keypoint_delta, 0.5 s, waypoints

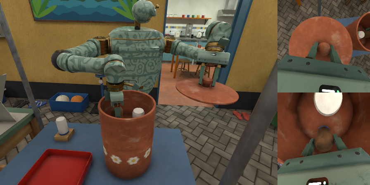R -87 355 502, 0 100 0, 25 0 -97, 61. L 278 204 516, -20 87 -45, -91 0 41, 37. Base. Camera 628, 1 44 90, 100 -2 0

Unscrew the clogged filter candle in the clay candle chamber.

R500500500579500475418499525 L499498502511501495493500503 B500500500
